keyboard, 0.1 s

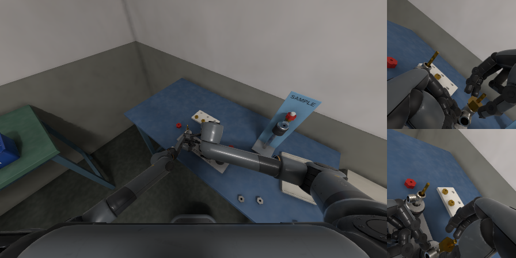R 57 569 389, 0 100 1, 6 -1 100, 32, tips 17 22 123, 26 71 125, 6 71 125, -13 40 65. L 22 610 379, 96 25 9, 9 0 -100, 0, tips 23 -44 81, 23 -46 123, 6 -44 75, -13 -40 67. Base. Head 0 52. Camera 696, 0 79 62, 100 0 0

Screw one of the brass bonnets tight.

R> s1 q5 L> index 0 -3 1
